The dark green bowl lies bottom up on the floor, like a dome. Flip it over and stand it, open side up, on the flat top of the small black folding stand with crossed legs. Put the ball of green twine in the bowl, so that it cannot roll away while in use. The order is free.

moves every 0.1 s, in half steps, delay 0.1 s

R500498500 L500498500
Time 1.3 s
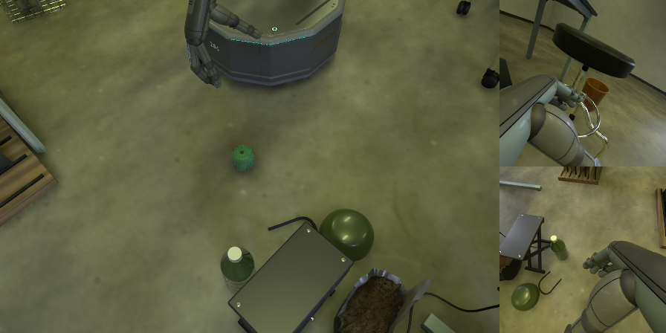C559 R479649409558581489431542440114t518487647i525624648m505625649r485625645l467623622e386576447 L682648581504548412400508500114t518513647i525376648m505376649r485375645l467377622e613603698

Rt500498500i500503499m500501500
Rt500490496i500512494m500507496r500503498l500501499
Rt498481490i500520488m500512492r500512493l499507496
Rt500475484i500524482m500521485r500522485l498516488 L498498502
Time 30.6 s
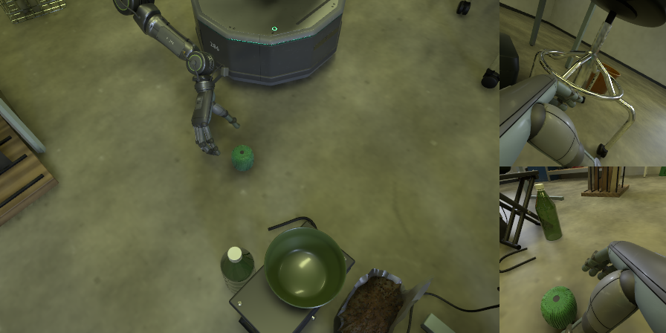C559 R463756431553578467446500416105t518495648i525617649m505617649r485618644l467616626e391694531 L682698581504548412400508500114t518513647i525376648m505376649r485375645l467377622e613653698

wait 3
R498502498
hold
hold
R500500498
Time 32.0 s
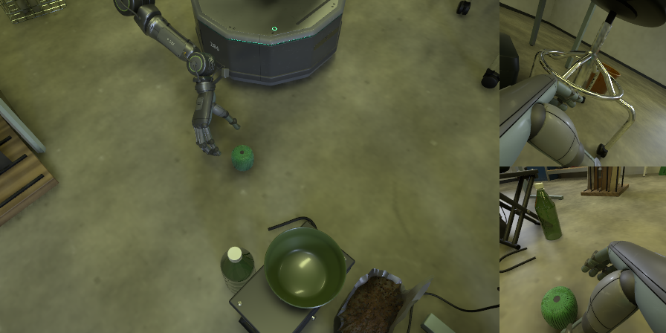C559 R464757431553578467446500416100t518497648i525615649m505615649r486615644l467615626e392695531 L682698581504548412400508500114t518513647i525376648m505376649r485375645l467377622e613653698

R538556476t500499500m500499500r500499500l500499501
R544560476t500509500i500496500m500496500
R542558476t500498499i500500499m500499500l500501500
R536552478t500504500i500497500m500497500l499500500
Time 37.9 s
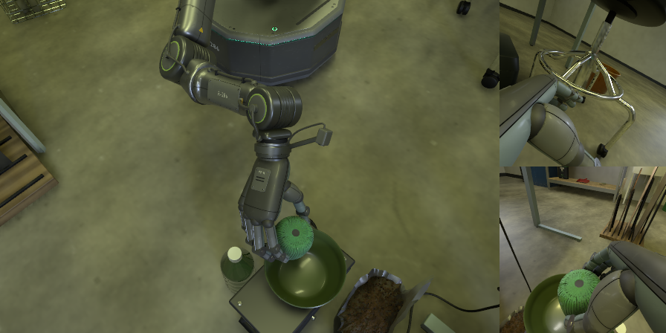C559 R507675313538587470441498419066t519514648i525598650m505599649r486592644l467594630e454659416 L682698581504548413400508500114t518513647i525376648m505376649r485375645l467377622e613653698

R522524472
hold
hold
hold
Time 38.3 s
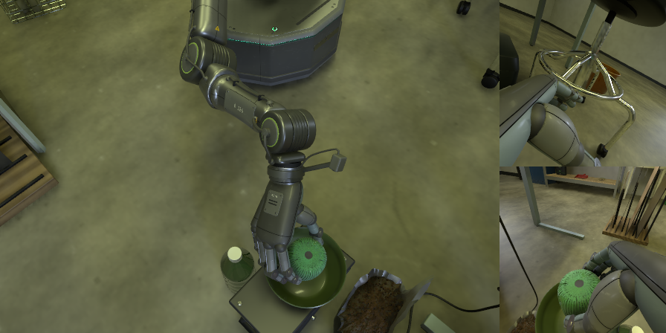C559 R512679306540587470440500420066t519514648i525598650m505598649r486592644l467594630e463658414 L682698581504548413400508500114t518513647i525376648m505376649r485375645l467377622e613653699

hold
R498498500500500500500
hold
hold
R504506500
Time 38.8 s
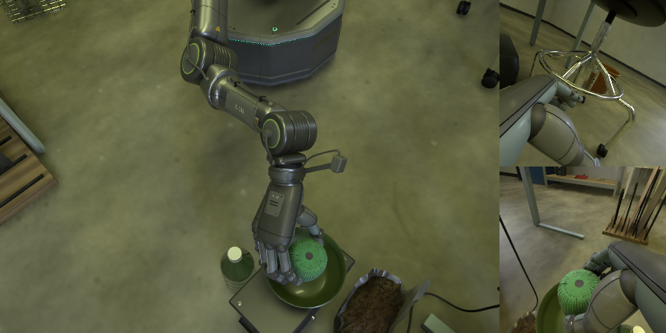C559 R512680306540587470439500420066t519514648i525598650m505598649r486592644l467594630e463659414 L682698581504548413400508500114t518513647i525376648m505376649r485375645l467377622e613653699

R508516500
R514534500t499516498
R518548500500502500500
R518558500
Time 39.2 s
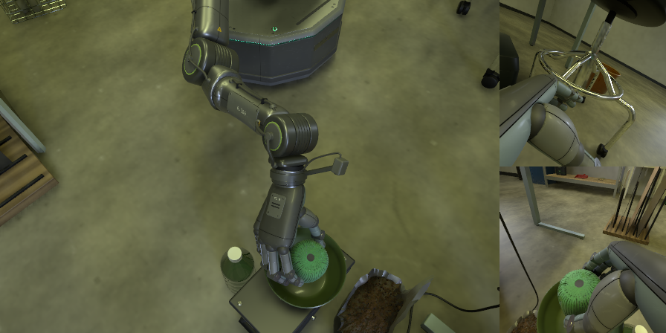C559 R513682306540587470439500420066t519514648i525598650m505599649r486592644l467594630e465660415 L682698581504548413400508500114t518513647i525376648m505376649r485375645l467377622e613653699

R516558500
R508552500
R506548502
R500542502
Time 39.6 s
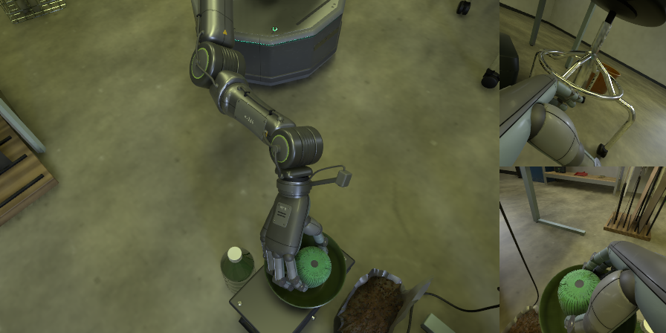C559 R515691306540587470439500421066t518514648i525598650m505599649r486592644l467594630e468664416 L682698581504548413400508500114t518513647i525376648m505376649r485375645l467377622e613653699

R500538502
R500530500
R500522500t500513499i500494499m500494499
R498512500t500504500i500498500m500498500
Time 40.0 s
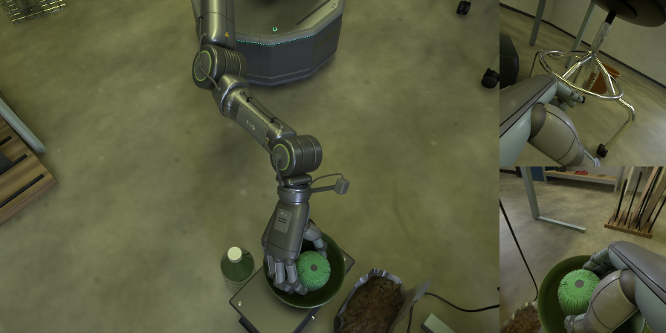C559 R516698306539587470439500421066t518514648i525598650m505599649r486592644l468594630e469667418 L682698581504548413400508500114t518513647i525376648m505376649r485375645l467377622e613653699

R498504502t500499500i500501500m500501500r500501500
Rl500501500
Rt500499500i500501500m500501500r500502500l499502500
Ri500501500m500501500r500502500l499503500
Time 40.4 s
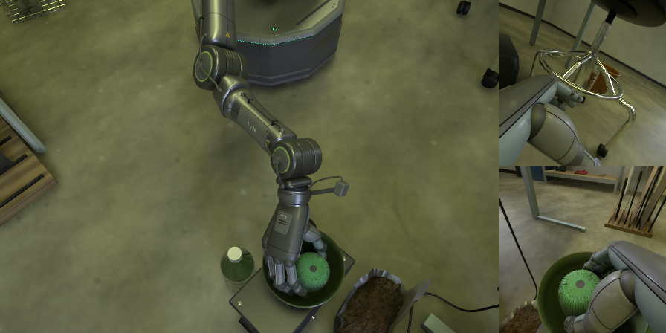C559 R516700306539587470439500421069t518513648i525599649m505600650r486593644l468594630e469667418 L682698581504548413400508500114t518513647i525376648m505376649r485375645l467377622e613653699

Rt500497500i500503500m500503500r500504500l499504500
Rt500493500i500506500m500506500r500508500l499511499
Ri500506500m500506500r500512500l499515497
Rl500513497
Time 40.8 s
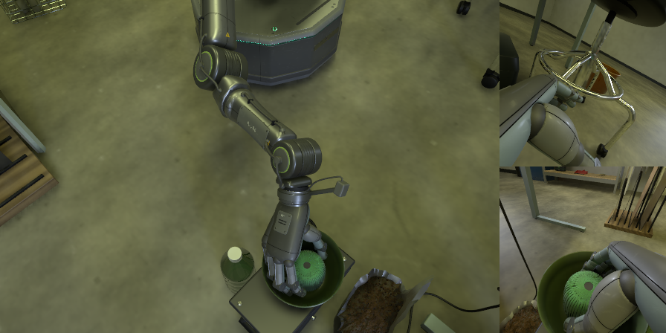C559 R516700306539587470439500421073t518511648i525601649m505602650r485596645l468598630e469667418 L682698581504548412400508500114t518513647i525376648m505376649r485375645l467377622e613653699

Rm500500499l500508497
Rl499505498
Rt501498500l499501499
Rl498501499
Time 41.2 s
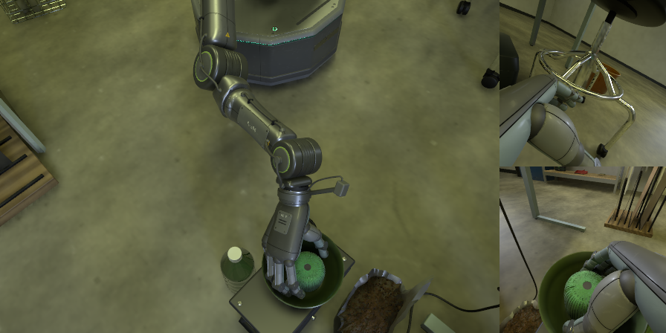C559 R516700306539587470439500421082t517506648i525606649m505606649r485607644l469610628e469667418 L682698581504548412400508500114t518513647i525376648m505376649r485375645l467377622e613653699

hold
Rr499500500l499501500
hold
Rr499501500
Rt501498500
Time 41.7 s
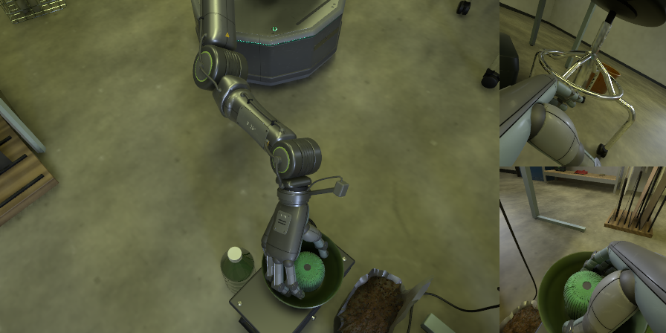C559 R516700306539587470439500421082t518506648i525606649m505606649r485607645l468609629e469667418 L682698581504548412400508500114t518513647i525376648m505376649r485375645l467377622e613653698

hold
R500498502
Rl499500500
hold
Rt500497500
R500498500
Rt500497499
R500494500
R500486500t500497499
R500470500
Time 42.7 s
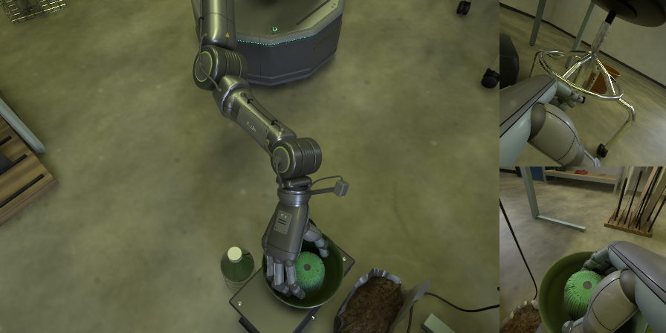C559 R516700306539587470439500421083t518505648i525606649m505606649r485607645l467609629e469667418 L682698581504548413400508500114t518513647i525376648m505376649r485375645l467377622e613653699

R500452500t500499500
R500434502t500501501
R498420508t500502501
R496410520496500496500t500499501i500503500m500504501r500503500l500503499
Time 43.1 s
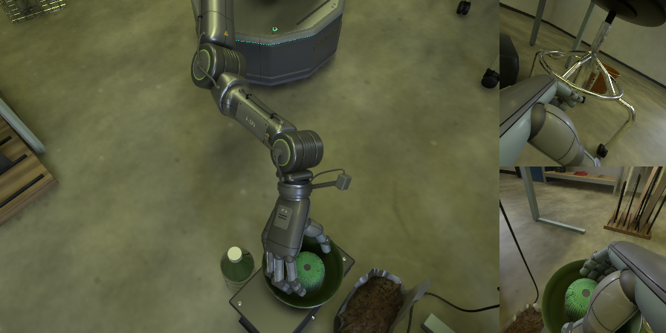C559 R516694306539587469439500421085t518503648i525606649m505606649r485607645l467609629e468665417 L682698581504548413400508500114t518513647i525376648m505376649r485375645l467377622e613653699

R488406538494500492500t500494500i500507500m500507500r500506500l500506498
R482410558492500488500t500491500i500510500m500510500r500509500l500508497
R478414580488500484500t500489500i500510500m500511500r500510500l500508496
R477420592488498482500t500490499i500507500m500511500r501509500l500509496
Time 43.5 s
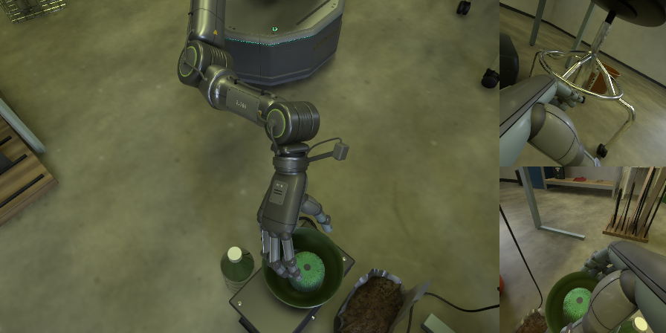C559 R514677312543584466438500421100t518497648i525615650m505614649r485615645l467615626e461663416 L682698581504548412400508500114t518513647i525376648m505376649r485375645l467377622e613653698

R477428594488498482500t500492498i500506499m500508500r501508500l500507497
R480440584490498484500t500496499i500505499m500505500r500506500
R484456564492498488500
R490470544496498492500
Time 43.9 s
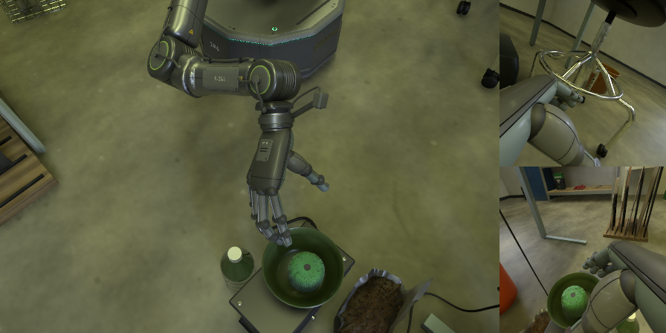C559 R511666326550576460438499422114t517487647i525624648m505624649r485625645l467623622e443662420 L682698581504548412400508500114t518513647i525376648m505376649r485375645l467377622e613653699

R494484524498498494500l500499501
Rl499500500
hold
hold
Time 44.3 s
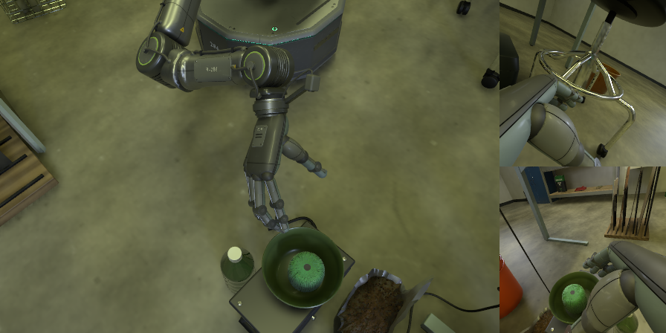C559 R510663330553574459439500421114t517487647i525624648m505625649r485625645l467623622e437661421 L682698581504548412400508500114t518513647i525376648m505376649r485375645l467377622e613653699

Rl500503499
hold
R498498500
hold
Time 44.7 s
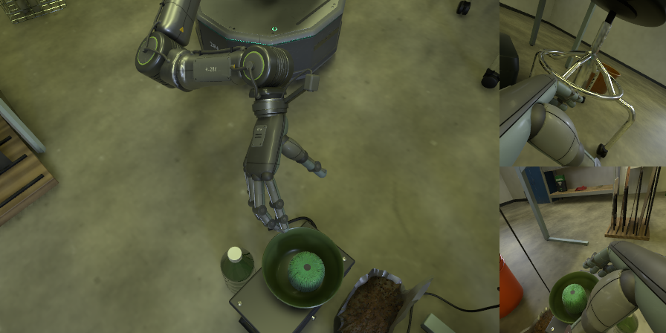C559 R510663330553574459439500421114t517487647i525624648m505625649r485625645l467622623e436660421 L682698581504548412400508500114t518513647i525376648m505376649r485375645l467377622e613653698

hold
hold
hold
hold
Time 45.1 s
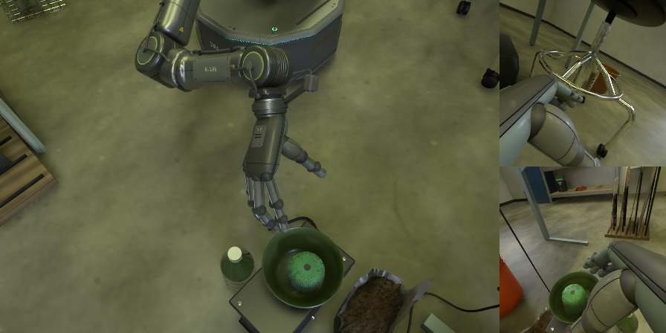C559 R510663330553574459439500421114t517487647i525624648m505625649r485625645l467623622e436660421 L682698581504548413400508500114t518513647i525376648m505376649r485375645l467377622e613653698

hold
hold
hold
hold
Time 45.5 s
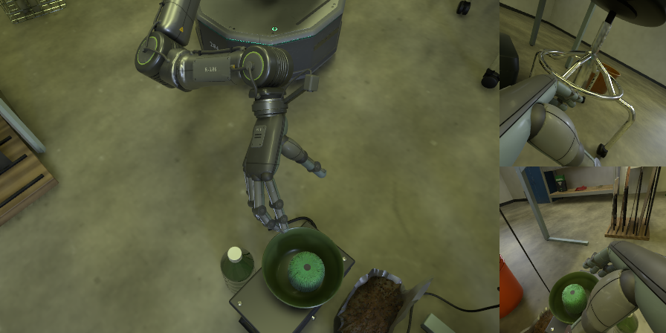C559 R510663330553574459439500421114t517487647i525624648m505625649r485625645l467623622e436660421 L682698581504548413400508500114t518513647i525376648m505376649r485375645l467377622e613653698

done
